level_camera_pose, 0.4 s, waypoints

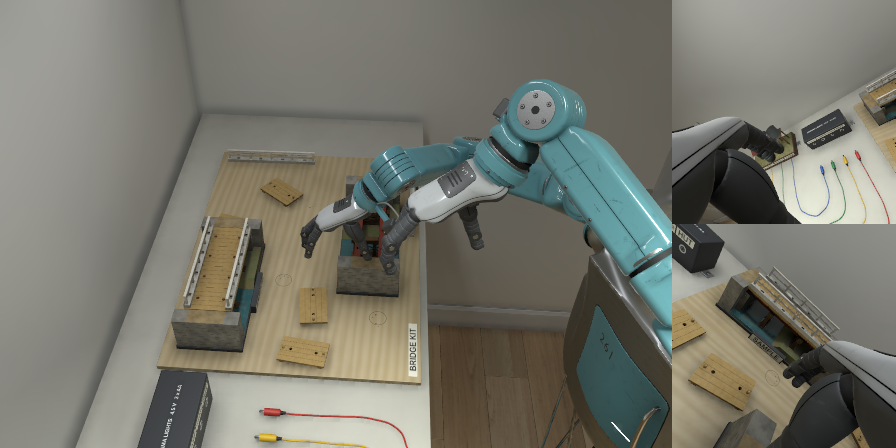R 0 949 925, 3 100 -1, -99 3 14, 96, tips 15 -10 124, 22 104 125, 4 103 125. L 120 618 606, 0 100 0, 97 0 26, 96, tips 15 12 123, 21 -106 124, 4 -106 125. Base. Camera 1909, 0 69 73, 100 0 0
R500737481503600499401503514096t500500500i500500500m500500500 L530654402500600500597500526096t500500500i500500500m500500500 B500500500

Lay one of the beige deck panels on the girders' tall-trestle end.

R486745446500600500402500520096t500499500i500501500
